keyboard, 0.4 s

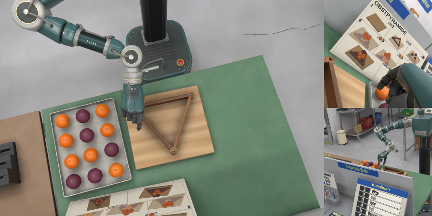R -81 988 215, -4 91 -41, 7 -41 -91, 40, tips 16 9 124, 15 85 126, 6 43 74, -10 40 66, -22 39 60. Base. Camera 1100, 0 97 25, 100 0 0

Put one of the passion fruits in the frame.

> a50 f4 s50 i1 e14 j4 x1 thumb 0 -2 0 index 0 2 0 middle 0 0 2 ring 0 1 -1
